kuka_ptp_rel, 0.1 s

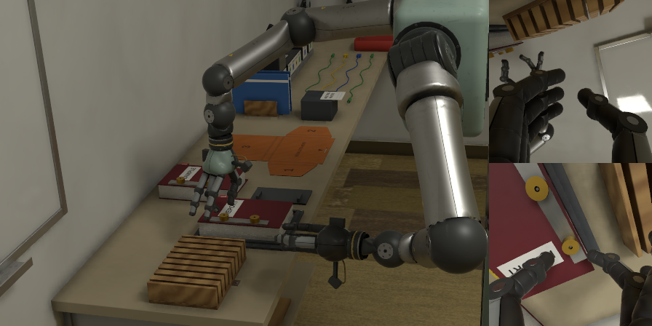R joints 84 11 -103 73 -71 -1 85, 571 -27 101, 2 5 -100, 38 92 6, 37, tips 0 -28 144, 23 89 139, 0 27 146, -23 89 139. L joints -22 52 -65 122 66 8 -92, 357 200 138, 98 -18 -7, 19 91 37, 15, tips 0 18 144, 23 -15 146, 0 -15 146, -23 -15 146. Torso joints 798. Base. Camera -30 1720 956, 27 -89 -38, -96 -27 -6

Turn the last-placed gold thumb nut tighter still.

R: PTP_REL {A1 2.62, A2 1.54, A3 -1.54, A4 4.11, A5 0.55, A6 1.51, A7 2.60}
R: GRIP(49.0)
R: SET_index({index_x 0.0, index_y 2.0, index_z -1.0})
R: SET_middle({middle_x 0.0, middle_y -0.5, middle_z -0.9})
R: SET_ring({ring_x 0.0, ring_y 1.3, ring_z -1.3})
L: PTP_REL {A1 0.05, A2 -0.16, A3 0.01, A4 -0.39, A5 -0.03, A6 0.11, A7 0.21}
L: GRIP(14.9)
SET_torso({t1 1.8})
